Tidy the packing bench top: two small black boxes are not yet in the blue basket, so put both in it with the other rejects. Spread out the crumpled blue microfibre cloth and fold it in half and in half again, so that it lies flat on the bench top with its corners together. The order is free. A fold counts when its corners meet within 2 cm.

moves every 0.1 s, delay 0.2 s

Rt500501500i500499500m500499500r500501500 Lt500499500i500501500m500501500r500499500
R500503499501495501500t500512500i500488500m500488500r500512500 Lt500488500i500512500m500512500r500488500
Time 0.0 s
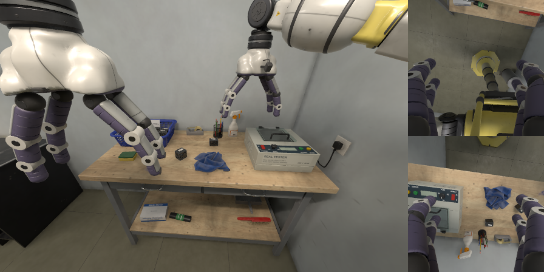C528 R551549399500600500400500493202t529383735i529616735m471616735r471384735e625497313 L443550311500600500600500507202t529617735i529383735m471383735r471617735e333488273

R500506498503487502500
R501511496505478504500t500510500i500489500m500489500r500511500 Lt500489500i500511500m500511500r500489500
R502515495507471505500t500506499i500490499m500490499r500510499 Lt500494500i500511500m500511500r500489500
R502519494509465506500t500505500i500489500m500489500r500511500 Lt500495500i500511500m500511500r500489500
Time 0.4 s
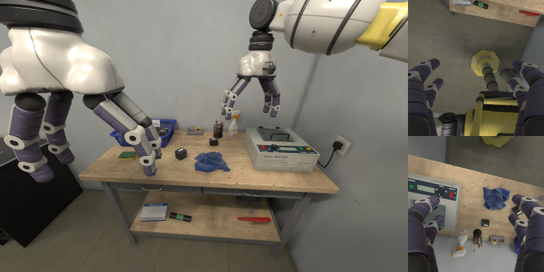C528 R551551399497600504403498475183t529395735i529604735m471604735r471396735e631499312 L443550311500600500600500507183t529605735i529396735m471396735r471604735e333488273

R502520493510462505500t500506500i500489500m500489500r500511500 Lt500495500i500511500m500511500r500489500
R502521492512460504500t500507500i500488500m500489500r500512500 Lt500493500i500511500m500511500r500489500
R502521492513461504500t500508500i500489500m500489500r500511500e544527489 Lt500492500i500511500m500511500r500489500
R502522492514461503500t500508500i500489500m500489500r500511500e542528488 L503502507501500500500t500492500i500511500m500511500r500489500
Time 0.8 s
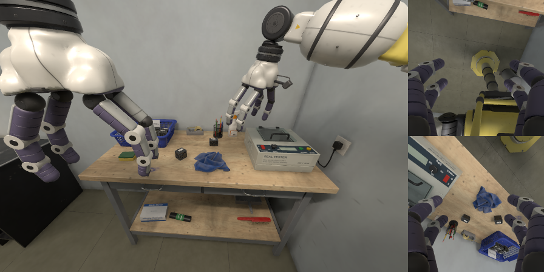C528 R551560396487598515432502426162t529403735i529591735m471591735r471409735e648509309 L443550311500600500600500507163t529597735i529409735m471409735r471591735e333488273

R502522493515462501500t500509500i500489500m500488500r500511500 L508506517502501500500t500492500i500511500m500511500r500489500
R502522494516463500500t500509500i500488500m500488500r500512500 L513511529503502500500t500492500i500511500m500511500r500489500
R503522494517463499500t500509500i500488500m500488500r500511500 L517515538504502500500t500491500i500511500m500511500r500488500e516500518
R503522493519464498500t500509500i500488500m500488500r500512500 L520517544506502499500t500491500i500511500m500511500r500488500e518500520
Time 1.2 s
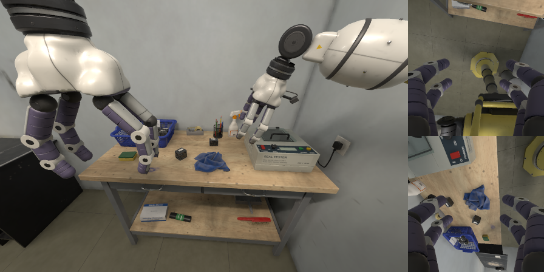C528 R551569394474593526485523404137t529414735i529577735m471577735r471423735e665521304 L446553318501600503600499505139t529587735i529422735m471422735r471578735e336489277

R503499501500500500500t500510500i500488500m500488500r500512500 L500498496500500500500t500490500i500505500m500505500r500495500e498501498
Rt500510500i500488500m500488500r500512500 L492491477t500490500i500505500m500505500r500495500
R501501498t500510500i500488500m500488500r500512500 Lt500490500i500503500m500503500
Rt500510500i500488500m500488500r500512500 L502502500t500491500
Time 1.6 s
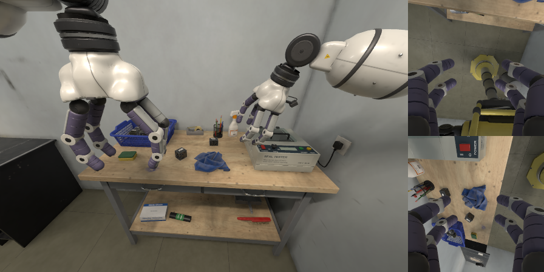C528 R551570393472592527493527404110t529426735i529562735m471562735r471437735e668523303 L448553321501600503600499505117t529574735i529432735m471432735r471568735e338489279

R502502502t500511500i500488500m500488500r500512500 Lt500500499i500506500m500506500r500494500
R502500501t500512500i500488500m500488500r500512500 Lt500499499i500508499m500508499r500493499
Rt500512500i500488500m500488500r500512500 Lt500494500i500513499m500513499r500487499
Rt500512500i500487500m500487500r500513500 Lt500496500i500497500m500497500r500503500
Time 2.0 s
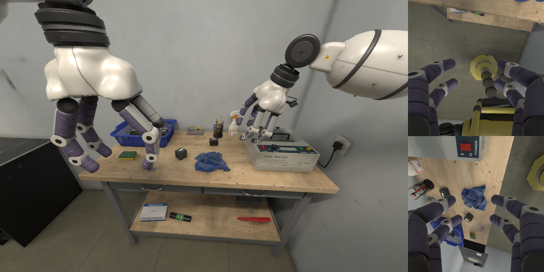C528 R551570393473592528496528404083t529440735i529548735m471548735r471451735e667523303 L448554321501600504600499505106t529569734i529438735m471438735r471562735e338489279

Rt500512500i500487500m500487500r500513500
Rt500512500i500494500m500489500r500511500
Rt500512500i500494500m500494500r500506500
Rt500512500i500496500m500497500r500503500
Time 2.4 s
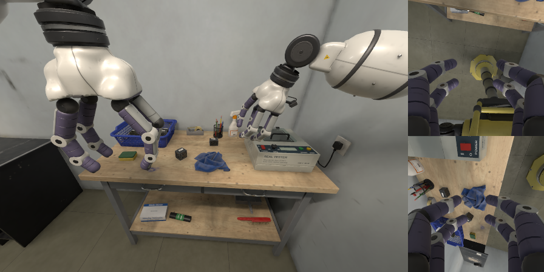C528 R551570393472592528496528404053t529455735i529534735m471533735r471466735e667523303 L448554321501600504600499505104t529565734i529436735m471436735r471564735e338489279

Rt500501499i500497499m500497499r500503499
Rt500507497i500487496m500488496r500512496
Rt500502500i500499500m500499500r500501500
R504501504501496498500t500510498i500489497m500490497r500510497 L505503508501500500500
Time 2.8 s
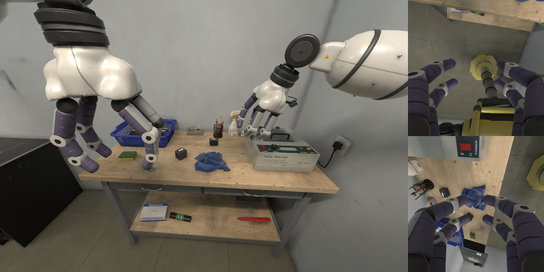C528 R551570393472592528496528404040t529463734i529529734m471528734r471472734e667523303 L448554321501600504600499505104t529565734i529435735m471435735r471565735e338489279

R507502510503489496500t500515496i500482493m500482493r500518493 L510507519502501500500
R509502518505480494500t500502501i500505501m500505501r500495501 L514512531503501500500
R511503524507472491500t500496503 L517515540505501499500e515502517
R514503528509466489500 L521518546506502499500e518502519
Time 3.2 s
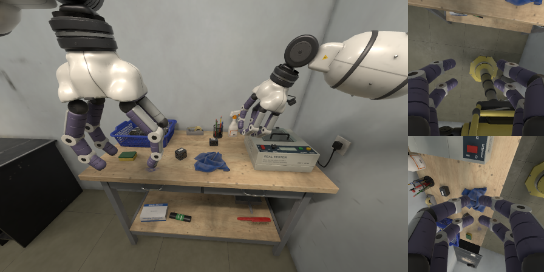C528 R553571397473592527513532406012t529477731i529515729m471514729r471486729e666525305 L451557328501600506600499504104t529565734i529435735m471435735r471565735e341490283

R515503530510465488500 L523519550507503498500e519504521
R516503532511464488500 L524520553508502498500
R516504532511463488500 L524521554509502498500
R516503531511463489500e491506509 L524521553510503498500e519508521
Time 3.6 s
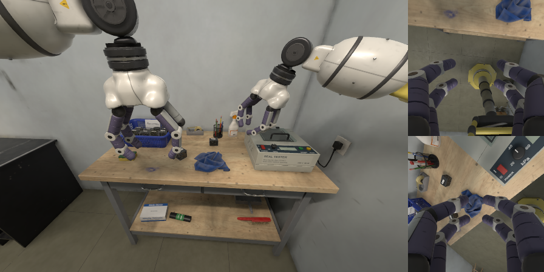C528 R559572408474593525558536427035t529470735i529530734m471529734r471470734e663528309 L459564347502599511600498501105t529565734i529435735m471435735r471565735e348491291

R515503530510465489500e490503509 L524520551510503498500e519507518
R514502529510465489500e488504510 L523518550510502498500e519508518
R514503530510465489500e488505510 L522519551509502498500e519510518
R515504530510465489500e487503509 L522519551509502498500
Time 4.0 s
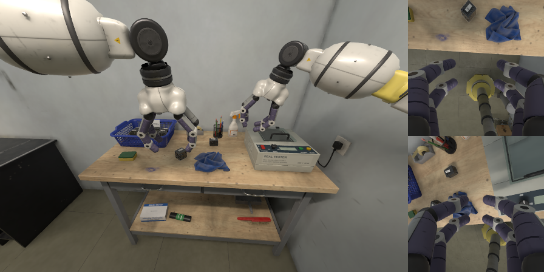C528 R566573423475594523594529483035t529470735i529530734m471530734r471470734e656531315 L471573372504597522600497496105t529565734i529435735m471435735r471565735e361495304

R516503530510465489500 L523520551510502498500
R514502529510465489500 L524519551510502498500
R514503529509467490500 L524520553510502498500
R512503525508472491500 L523521553510502498500e522514517
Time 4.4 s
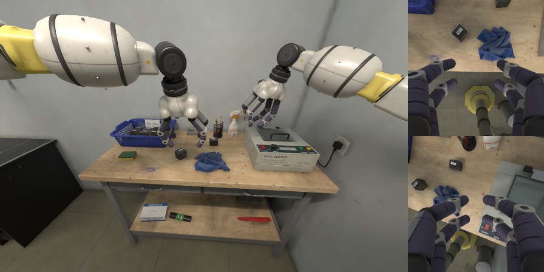C528 R573574435477595522591514538035t529470735i529530734m471530734r471470734e649533321 L481582395505595531600497493105t529565734i529435735m471435735r471565735e373501313

R509501518507479493500 L524521553510503498500e524515517
R505500510505488495500 L524519552510503498500e525516516
R502500505 L523520553510502499500
L523520554511502499500
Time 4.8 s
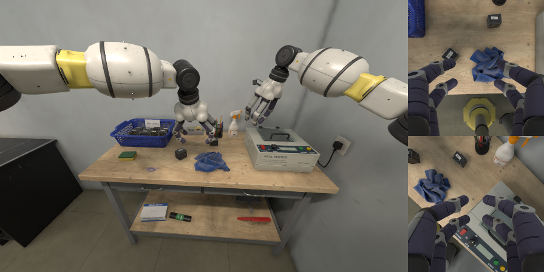C528 R577575443478595521574502567035t529470735i529530734m471530734r471470734e643534324 L492591418508592539599496489105t529565734i529435735m471435735r471565735e386508322

R500500500 L524520554511502499500
R500500499501500500500 L524520553510502499500
L525521554510502499500
L524520554511502499500
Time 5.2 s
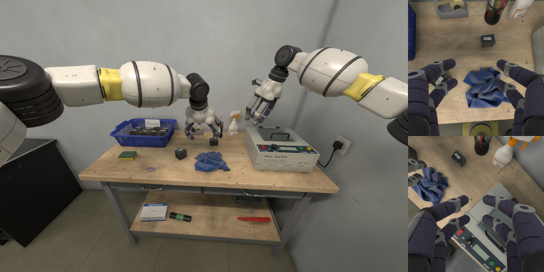C528 R577575443479595523574500568035t529470735i529530734m471530734r471470734e643534324 L502599441509587548599498486105t529565734i529435735m471435735r471565735e401519329

L524520555511502499500e536527510
L523519552511502499500
L522518548511501499500
L518515541510501499500
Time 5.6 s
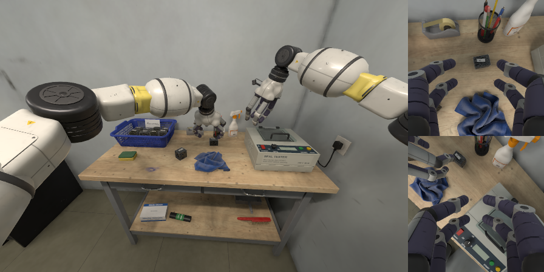C528 R577575443479595523574500568035t529470735i529530734m471530734r471470734e643534324 L513608464511582556598499482105t529565734i529435735m471435735r471565735e419533334

L514510533508501500500
L510506523507501500500
hold
hold
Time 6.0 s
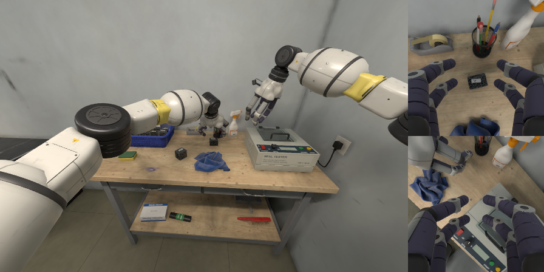C528 R577575443479595523574500568035t529470735i529530734m471530734r471470734e643534324 L519614478512578561598500480105t529565734i529435735m471435735r471565735e434545335

L499498501
hold
hold
hold
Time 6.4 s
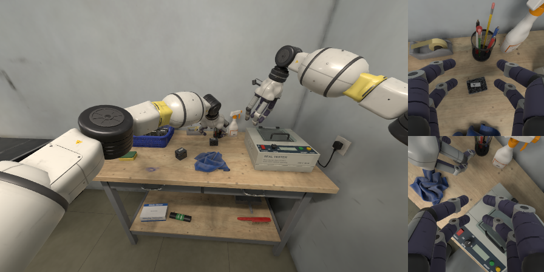C528 R577575443479595523574500568035t529470735i529530734m471530734r471470734e644534324 L519613479512576563598500480105t529565734i529435735m471435735r471565735e433544335

hold
L501499501
hold
hold
hold
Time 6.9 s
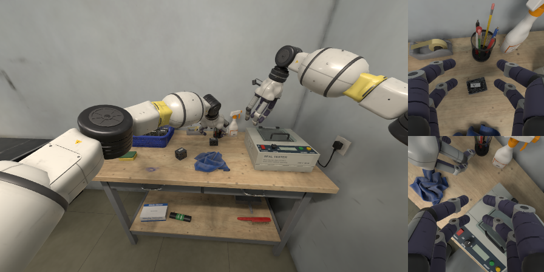C528 R577575443479595523574500568035t529470735i529530734m471530734r471470734e644534324 L520613479513576564598500480105t529565734i529435735m471435735r471565735e433544335

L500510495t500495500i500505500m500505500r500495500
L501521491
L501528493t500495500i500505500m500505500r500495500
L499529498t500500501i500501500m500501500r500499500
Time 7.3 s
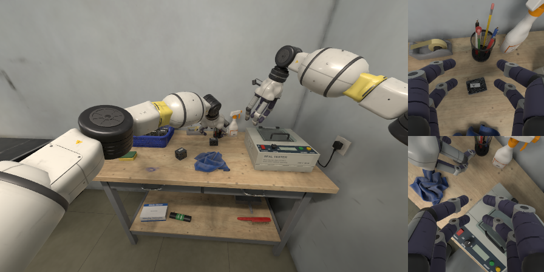C528 R577575443479595523574500568035t529470735i529530734m471530734r471470734e644534324 L520616478512576564598500480101t529563734i529437735m471437735r471563735e431545336

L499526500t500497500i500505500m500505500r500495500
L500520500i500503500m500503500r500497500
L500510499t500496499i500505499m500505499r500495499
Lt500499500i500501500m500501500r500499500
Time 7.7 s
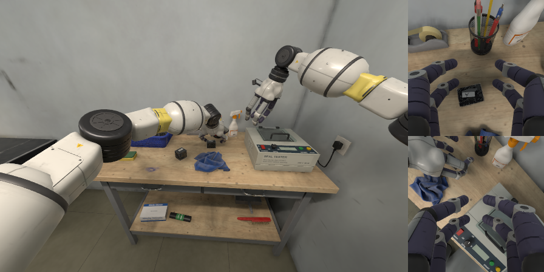C528 R577575443479595523574500568035t529470735i529530734m471530734r471470734e644534323 L520627476513576564598500480093t529559735i529441735m471441735r471559735e430549337

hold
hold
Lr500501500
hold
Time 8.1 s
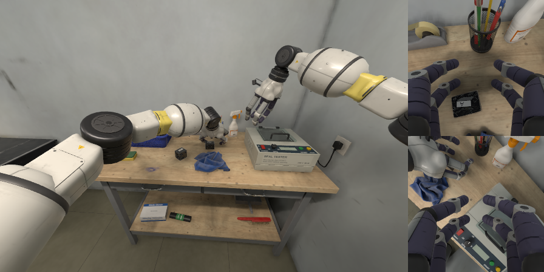C528 R577575443479595523574500568035t529470735i529530734m471530734r471470734e644534324 L520629476513576564598500480089t529558734i529443735m471443735r471557734e430549337

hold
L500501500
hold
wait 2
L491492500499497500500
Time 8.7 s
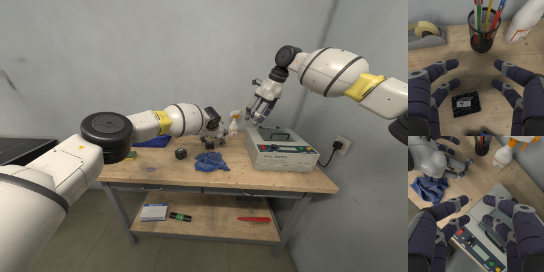C528 R577575443479595523574500568035t529470735i529530734m471530734r471470734e644534324 L520629476513576564598500480089t529558734i529443735m471443735r471558734e430550337

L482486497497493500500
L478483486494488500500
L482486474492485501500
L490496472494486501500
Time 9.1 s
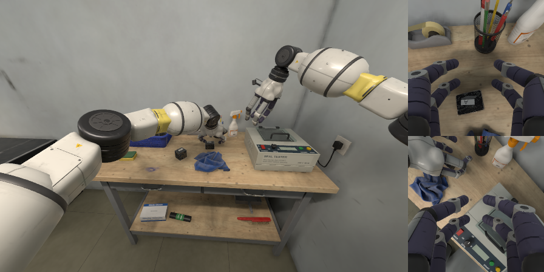C528 R577575443479595523574500568035t529470735i529530734m471530734r471470734e644534324 L515626475508578562599499487089t529558734i529443735m471443735r471558734e428545336

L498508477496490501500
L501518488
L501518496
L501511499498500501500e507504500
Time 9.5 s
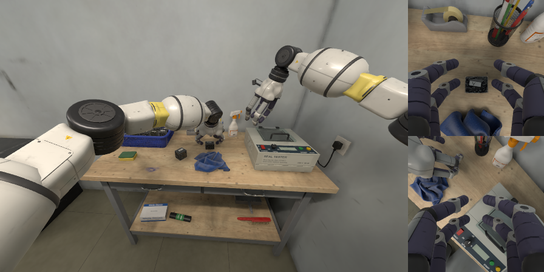C528 R577575443479595523574500568035t529470735i529530734m471530734r471470734e644534324 L511626465498581558600499504089t529558734i529443735m471443735r471558734e428541336

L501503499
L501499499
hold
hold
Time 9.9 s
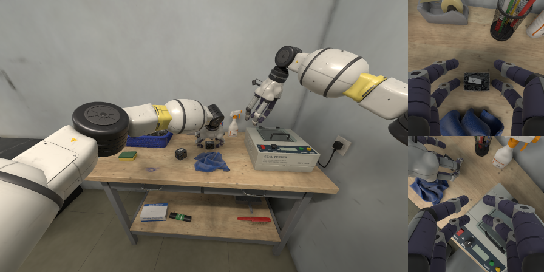C528 R577576443479595523574500568035t529470735i529530734m471530734r471470734e644534324 L511630465497582557600500505089t529558734i529443735m471443735r471558734e429542336

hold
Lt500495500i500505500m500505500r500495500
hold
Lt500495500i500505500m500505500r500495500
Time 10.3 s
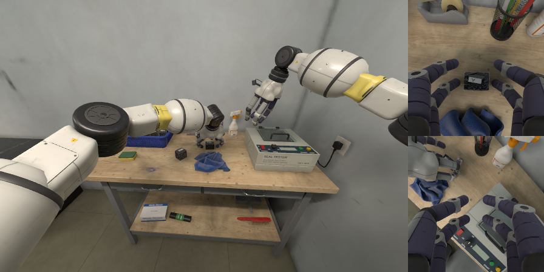C528 R577576443479595523574500568035t529470735i529530734m471530734r471470734e644534324 L511630464497582557600500505088t529557734i529444735m471444735r471557734e429542336

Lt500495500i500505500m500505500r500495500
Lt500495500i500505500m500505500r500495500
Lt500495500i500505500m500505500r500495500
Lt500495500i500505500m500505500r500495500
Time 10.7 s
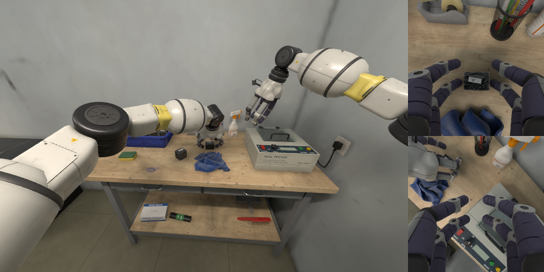C528 R577576443479595523574500568035t529470735i529530734m471530734r471470734e644534324 L511630464497582557600500505074t529550735i529450735m471450735r471551735e429542336

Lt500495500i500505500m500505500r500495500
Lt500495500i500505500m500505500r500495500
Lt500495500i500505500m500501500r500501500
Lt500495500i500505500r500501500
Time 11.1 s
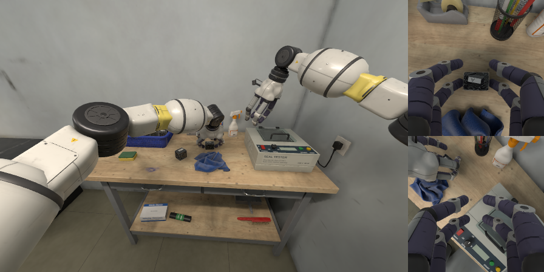C528 R577576443479595523574500568035t529470735i529530734m471530734r471470734e644534324 L511630464497582557600500505062t529544735i529456735m471454735r471547735e429542336

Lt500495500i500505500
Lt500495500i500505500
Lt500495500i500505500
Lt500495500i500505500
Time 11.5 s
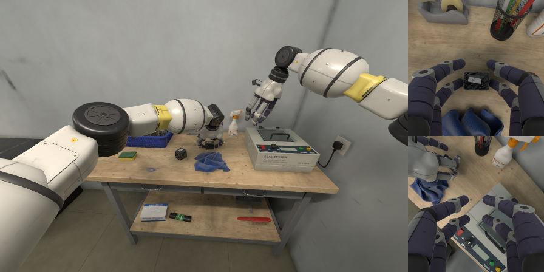C528 R577576443479595523574500568035t529470735i529530734m471530734r471470734e644534324 L511630464497582557600500505050t529537734i529462735m471454735r471548735e429542336

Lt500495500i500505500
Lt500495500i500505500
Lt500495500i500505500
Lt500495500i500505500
